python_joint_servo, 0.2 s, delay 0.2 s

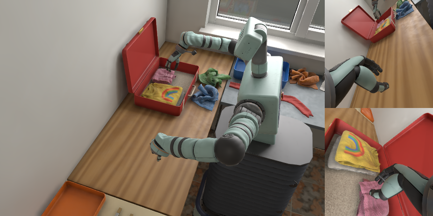R joints 40 66 -17 97 108 -80 -3, 552 -318 108, 0 -1 -100, 66 75 -1, 25, tips 13 20 104, 18 58 105, 3 58 105. L joints 29 118 -40 124 147 -31 -48, 408 350 133, 0 0 -100, -61 79 0, 31, tips 13 -17 105, 18 -61 105, 3 -61 105. Torso joints 155. Base. Camera 145 1170 1171, 22 -71 -67, -94 -33 4
right.servo_j([0.701, 1.159, -0.289, 1.693, 1.885, -1.393, -0.047])
right.gripper.move(0.025)
right.move_thumb(0.013, 0.020, 0.104)
right.move_index(0.018, 0.058, 0.105)
right.move_middle(0.003, 0.058, 0.105)
left.servo_j([0.514, 2.056, -0.699, 2.157, 2.567, -0.545, -0.834])
left.gripper.move(0.031)
left.move_thumb(0.013, -0.017, 0.105)
left.move_index(0.018, -0.061, 0.105)
left.move_middle(0.003, -0.061, 0.105)
torso.move(0.155)
base.move(0.000, 0.000, 0.000)

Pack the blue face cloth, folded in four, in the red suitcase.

right.servo_j([0.662, 1.245, -0.262, 1.841, 1.868, -1.362, 0.122])
right.gripper.move(0.028)
right.move_thumb(0.013, 0.019, 0.104)
right.move_index(0.018, 0.059, 0.105)
right.move_middle(0.003, 0.059, 0.105)
left.servo_j([0.512, 2.054, -0.697, 2.156, 2.563, -0.547, -0.830])
left.move_thumb(0.013, -0.018, 0.105)
